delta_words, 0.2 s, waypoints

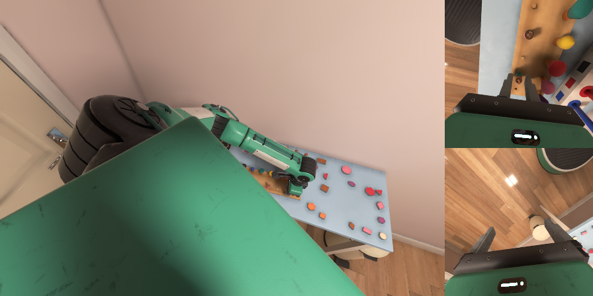R 622 609 -292, 0 100 0, -62 0 79, 110. L 292 826 310, 0 100 1, 26 0 97, 26. Base. Head 52 57. Camera 863, 0 84 54, 100 0 0

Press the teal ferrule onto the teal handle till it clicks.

R right 0 L down 8 B500500500
